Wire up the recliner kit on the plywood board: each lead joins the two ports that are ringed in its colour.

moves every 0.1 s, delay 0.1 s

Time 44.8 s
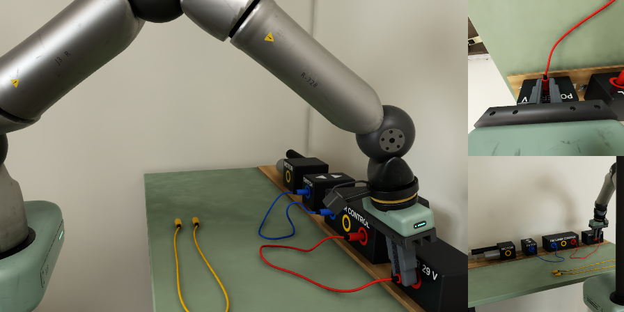C513 R560584400523597506477499597013e471478398

hold
hold
hold
R499496499500498500500
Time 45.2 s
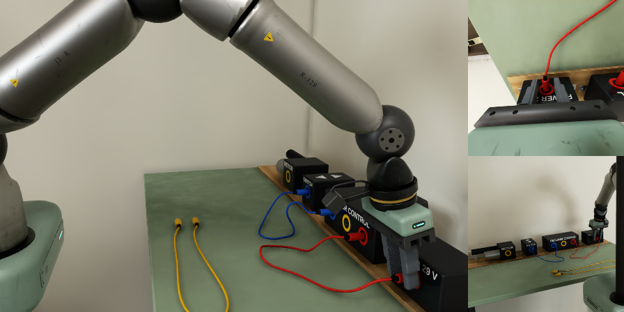C513 R560584400522597506477499597032e470478398

R497490499500496500500
R491483502500493500500
R484477507500488500500
R476478515500484500500
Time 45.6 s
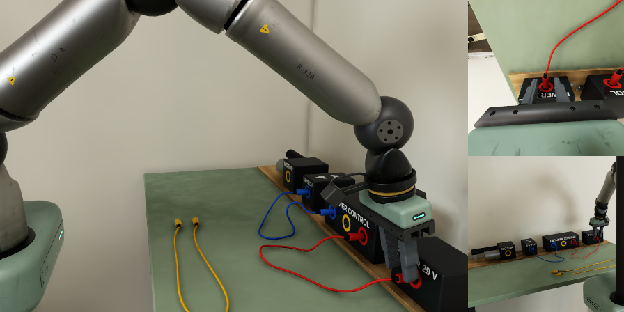C513 R558580400522597507471499596032e468475397

R470487524500482500500
R466496532500482500500
R463501536500482500500
R463503537501482500500
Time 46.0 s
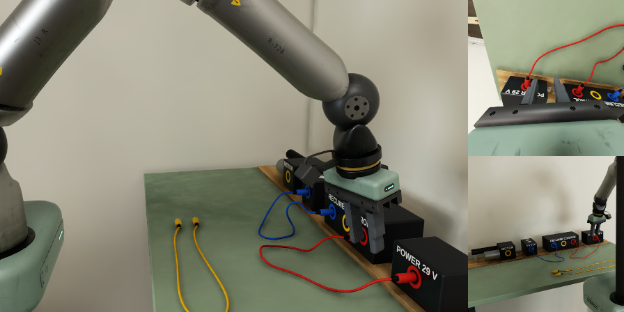C513 R545573410520597513448500585032e459465396

R463503537501482500500
R463503537500483500500
R462503538500483500500
R463503537501482500500
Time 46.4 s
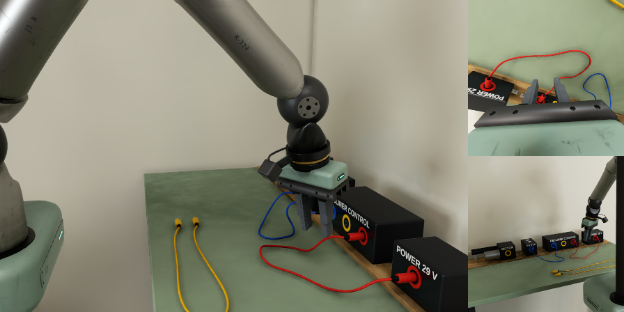C513 R529575426516597518427500568032e452459399

R463503537501482500500
R462503537500482500500
R462503538500482500500
R462503537500482501500
